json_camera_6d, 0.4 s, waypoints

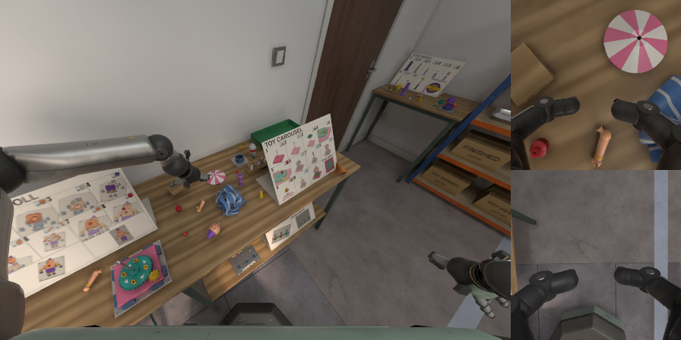R 599 321 526, 37 44 82, 57 59 -57, 32, tips 0 -25 129, 23 103 129, 0 24 131, -23 100 131. L -266 45 765, -5 27 96, 100 -2 6, 28, tips 0 23 129, 23 -102 129, 0 -22 131, -23 -102 129. Base. Head 0 46. Camera 677, 0 -69 -72
{"right": {"position": [0.599, 0.321, 0.526], "rotation": [0.735, -0.678, 0.031, 0.569, 0.591, -0.572], "gripper": 0.032, "thumb": [0.000, -0.025, 0.129], "index": [0.023, 0.103, 0.129], "middle": [0.000, 0.024, 0.131], "ring": [-0.023, 0.100, 0.131]}, "left": {"position": [-0.266, 0.045, 0.765], "rotation": [-0.038, -0.962, 0.269, 0.998, -0.024, 0.057], "gripper": 0.028, "thumb": [0.000, 0.023, 0.129], "index": [0.023, -0.102, 0.129], "middle": [0.000, -0.022, 0.131], "ring": [-0.023, -0.102, 0.129]}, "base": [0.000, 0.000, 0.000], "head": [0.000, 0.802]}

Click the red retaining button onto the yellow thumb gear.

{"right": {"position": [0.599, 0.321, 0.526], "rotation": [0.734, -0.678, 0.031, 0.569, 0.590, -0.573], "gripper": 0.032, "thumb": [0.000, -0.026, 0.129], "index": [0.023, 0.102, 0.129], "middle": [0.000, 0.024, 0.131], "ring": [-0.023, 0.103, 0.129]}, "left": {"position": [-0.162, -0.016, 0.823], "rotation": [0.372, -0.894, 0.249, 0.919, 0.317, -0.233], "gripper": 0.028, "thumb": [0.000, 0.023, 0.129], "index": [0.023, -0.101, 0.130], "middle": [0.000, -0.022, 0.131], "ring": [-0.023, -0.102, 0.129]}, "base": [0.000, 0.000, 0.000], "head": [0.000, 0.802]}
